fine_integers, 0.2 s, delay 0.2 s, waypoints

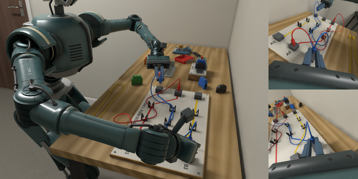R 625 -296 81, 31 80 -51, 93 -37 -1, 12. L 449 124 80, 33 -80 -50, -93 -38 0, 13. Base. Camera 637 -817 498, -28 85 -45, 95 32 1
62515,-29570,8130,-19243,-13032,-10970,1213,44877,12378,7976,19256,-12973,11182,1253,0,0,0

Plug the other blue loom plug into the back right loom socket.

62520,-29528,7930,-19264,-13023,-10961,20,44761,12273,7759,19357,-12887,11145,0,6,-37,-1
